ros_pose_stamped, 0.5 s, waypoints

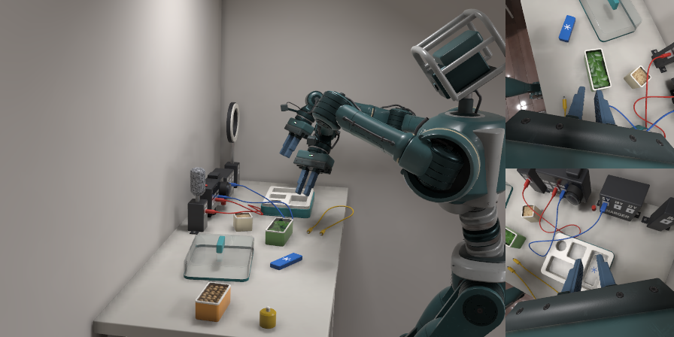R 633 -235 175, 33 39 -86, 76 -65 -1, 26. L 464 36 132, 12 55 -82, 97 -24 -2, 19. Base. Camera -171 1779 666, 41 -88 -25, -91 -42 2
right_pose: {position: {x: 0.6326, y: -0.2352, z: 0.1750}, orientation: {x: -0.877, y: -0.401, z: -0.241, w: 0.113}}
right_gripper: {position: 0.0260}
left_pose: {position: {x: 0.4641, y: 0.0357, z: 0.1316}, orientation: {x: -0.754, y: -0.585, z: -0.229, w: 0.190}}
left_gripper: {position: 0.0190}
base: {forward: 0.0000, left: 0.0000, turn_left: 0.000}

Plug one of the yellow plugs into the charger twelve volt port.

right_pose: {position: {x: 0.6327, y: -0.2352, z: 0.1748}, orientation: {x: -0.877, y: -0.400, z: -0.241, w: 0.113}}
left_pose: {position: {x: 0.4638, y: 0.0356, z: 0.1316}, orientation: {x: -0.754, y: -0.585, z: -0.229, w: 0.190}}
base: {forward: -0.0711, left: -0.0091, turn_left: -0.002}
